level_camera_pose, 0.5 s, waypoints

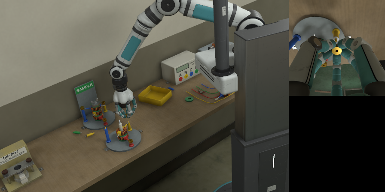R -224 966 1460, 1 100 0, 89 -1 -45, 17, tips 0 -17 146, 16 -5 147, 10 14 147, -10 13 146, -16 -5 146. Base. Camera 1078, -7 51 86, 99 14 0
R444742615501600500589499455017t500500500i500500500m500500500r500500500l500500500 B500500500

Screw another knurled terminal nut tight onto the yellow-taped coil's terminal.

R443744615500600500590500456002t500506497i493502497m495493496r505494497l507501497
